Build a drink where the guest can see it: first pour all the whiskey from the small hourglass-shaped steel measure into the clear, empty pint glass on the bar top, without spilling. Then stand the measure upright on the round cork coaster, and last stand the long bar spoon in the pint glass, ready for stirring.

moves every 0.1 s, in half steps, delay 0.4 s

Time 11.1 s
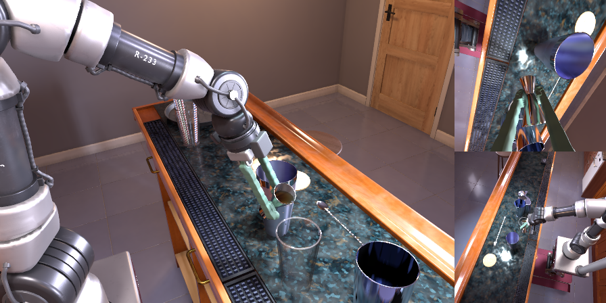C531 R515616384533594503553479582021e419511349

R487500494517488518500
R487500494517488518500
R487500494515486518500
R487500494515488518500
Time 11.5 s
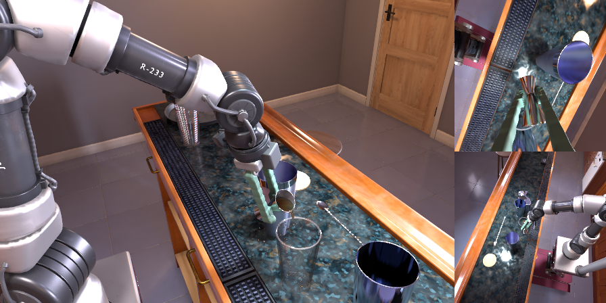C531 R513618384520596517549475584021e422512348

R489498494515488518500
R489496494515488520500
R489494492516488522500
R490494489516486522500
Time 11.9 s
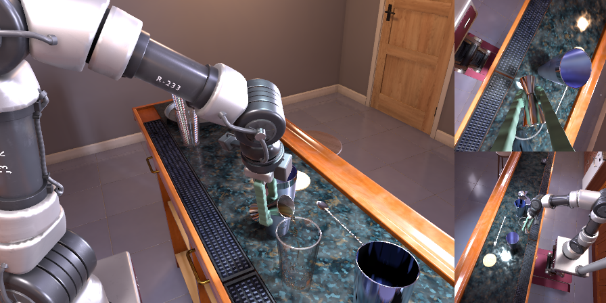C531 R511618384505595530545471585021e428512345

R490492489516486524500
R492488489517484528500
R494486487515484530500
R496484487515482530500
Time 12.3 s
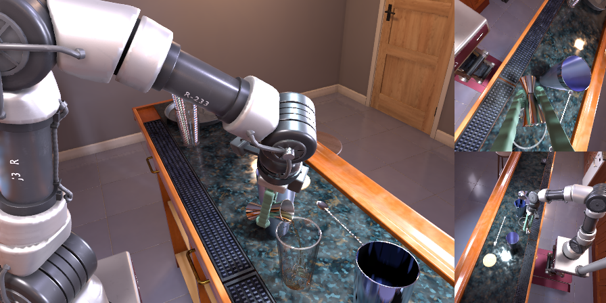C531 R509617383487590541542468585021e437514341

R494482487515482532500
R496482487515484532500
R498484486513484532500
R500484486513484530500
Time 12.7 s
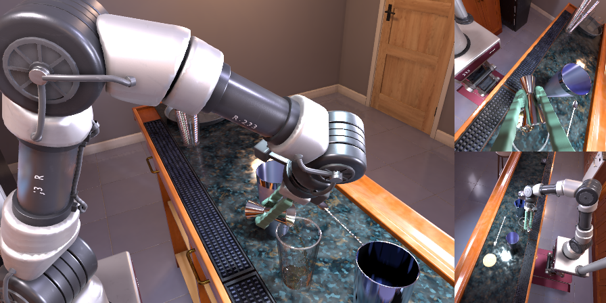C531 R509615381464580548539466586021e451519335

R498486490510488525500
R497490492507492517500
R497494494504494510500
hold
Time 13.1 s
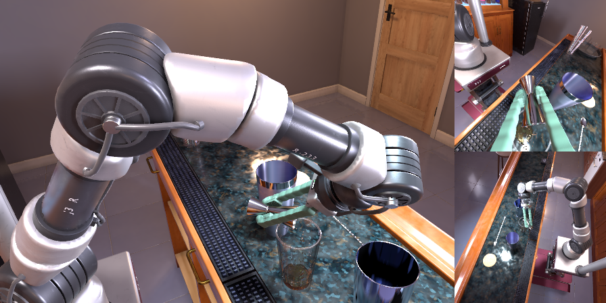C531 R509611378441563549536466587021e467528330

R496498499500500500500
hold
hold
R498498498
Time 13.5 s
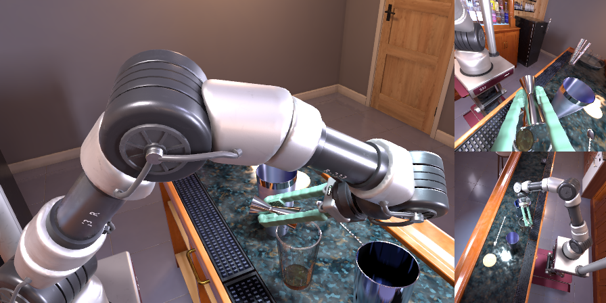C531 R509610377431554548535467588021e475535328

hold
hold
hold
hold
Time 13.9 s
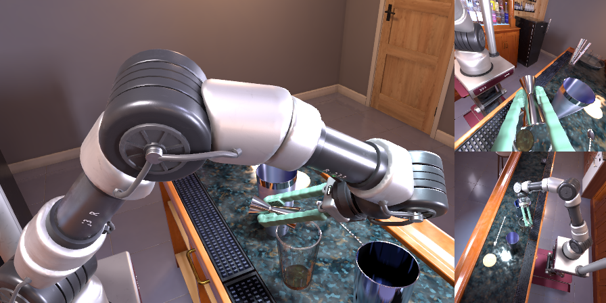C531 R509610377431554548535467588021e475535328

R496498501499504492500
R494500503495508485500
R491498506492512477500
R491498509489514471500
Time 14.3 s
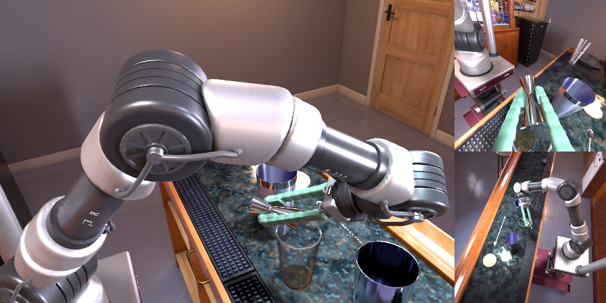C531 R509610377431554548535467588021e475535328

R494496511487516468500
R496496511486516466500
R497494509485516468500
R499492508485516470500
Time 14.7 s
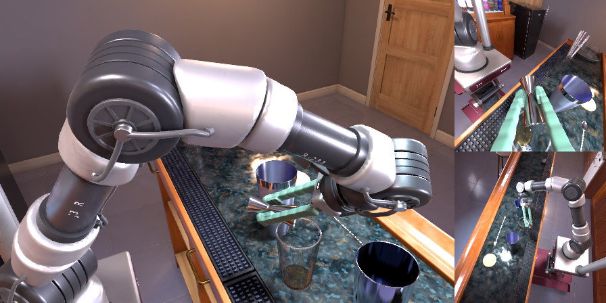C531 R509610378442564550537466587021e469530329

R501492508483518468500
R501492508483518468500
R501490508481516471500
R505486507479516471500
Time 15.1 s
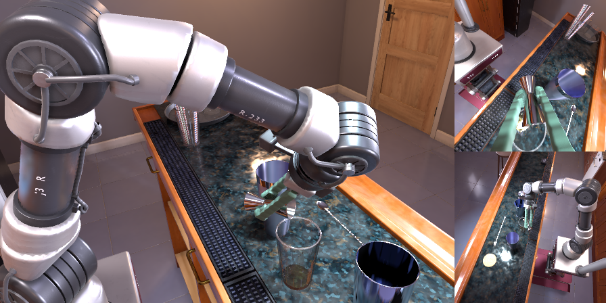C531 R508610381465581548539466586021e452520335

R508468513479510469500
R508448523479504469500
R512438539479500469500
R519438552479500469500
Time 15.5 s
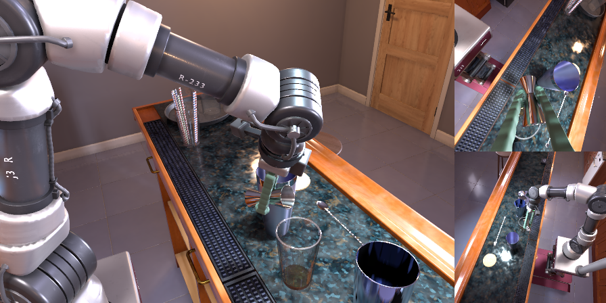C531 R510609383491592538542469585021e435514342

R523444567477500469500
R524454575479498471500
R527464581481498471500
R527474579481500473500
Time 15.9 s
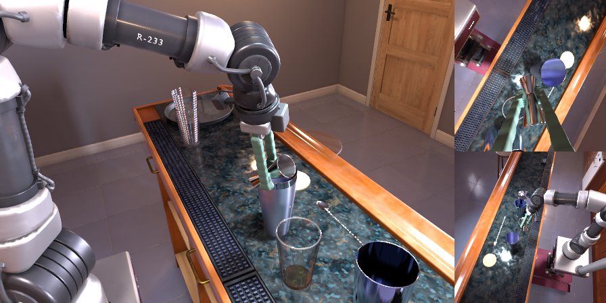C531 R513598390514596523538473589021e420511348

R527486579481500473500
R527496579484500474500e614524538
R528504583483500472500
R530514582481500473500
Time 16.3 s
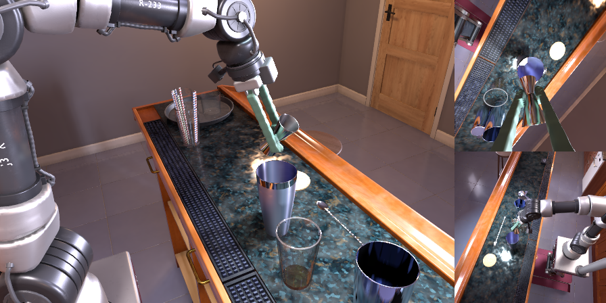C531 R519589407535594507532481593021e421512350

R529526589481500473500
R529538591481500473500
R528552585483498472500
R526564575484498474500
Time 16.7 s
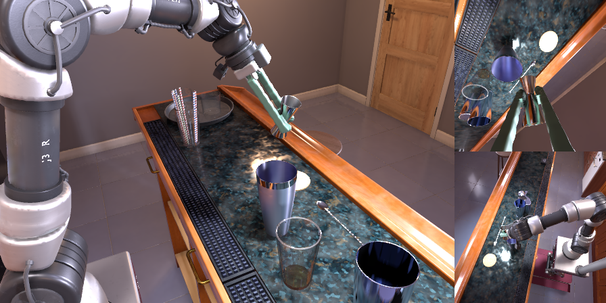C531 R526589425552585495529488595021e435514356

R523576565487500480500
R520586560489500484500e569590600
R516592546
R512598535
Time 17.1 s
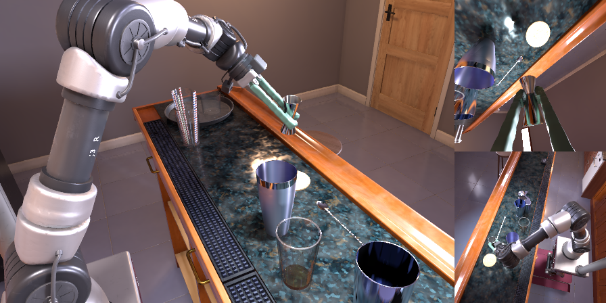C531 R533599444567572484527496596021e450523375

R506602527
R505600519
R502590512
R499572504500500500500e540568536
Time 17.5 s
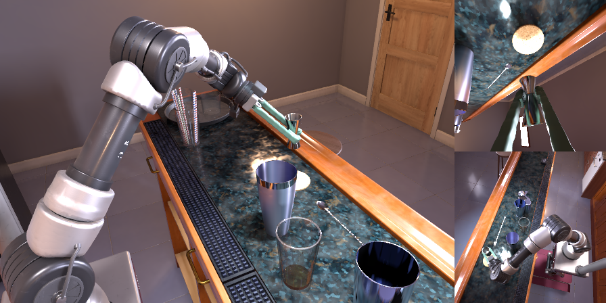C531 R538618457574564479527500596021e459537393

R496548501
R495530497
R496514499
hold
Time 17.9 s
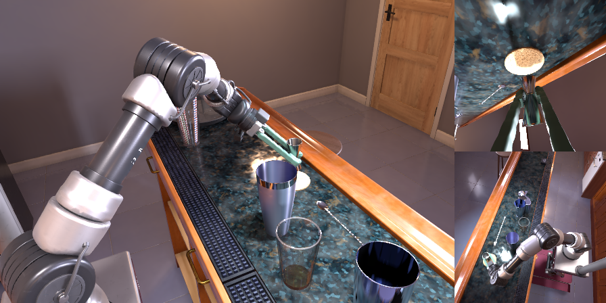C531 R539639461574564479527500596021e465548403

hold
hold
hold
R495498497
